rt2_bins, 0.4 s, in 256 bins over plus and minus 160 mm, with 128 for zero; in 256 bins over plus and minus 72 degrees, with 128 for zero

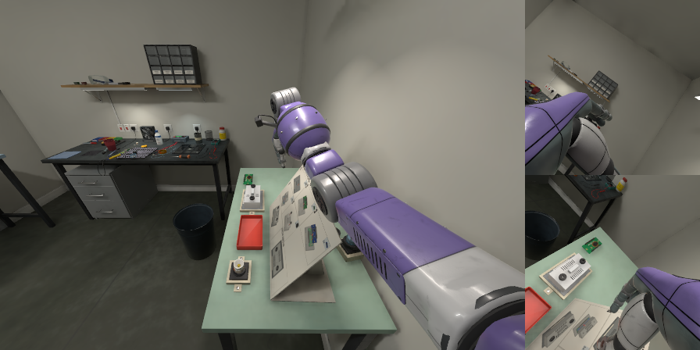R 662 -297 304, -23 -9 -97, 95 -25 -20, 23, tips 15 20 125, 15 74 126, 6 44 74, -10 40 66. L 479 311 409, 36 -92 -13, -89 -31 -34, 96, tips 15 12 123, 21 -106 124, 4 -106 125, -13 -107 122. Base. Head -20 30. Camera 141 -31 585, 81 -30 -50, -34 -94 0

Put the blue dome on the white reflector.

0 112 61 144 142 129 119 141 128 122 128 128 133 128 128 128 128 128 128 128 128 128 128 128 128 128 0 128 128 128 128 128 128 128 128 128 128 128 128 128 128 128 128 128
